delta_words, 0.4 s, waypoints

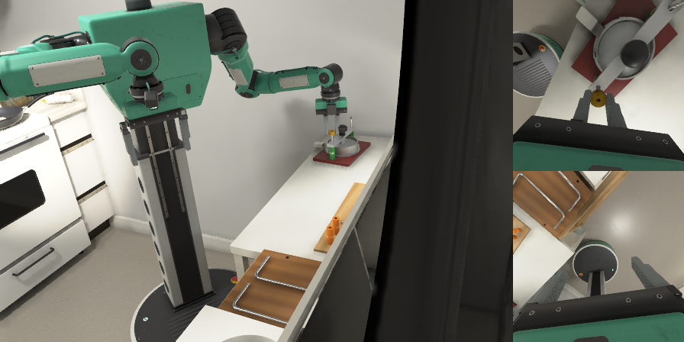R -250 354 878, 0 100 0, -88 0 -48, 110. L 218 594 1514, 0 100 1, 100 0 -10, 25. Base. Camera 724, -5 43 90, 99 11 0

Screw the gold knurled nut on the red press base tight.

R right 0 L down 1 cw 52 tipleft 1 close 25
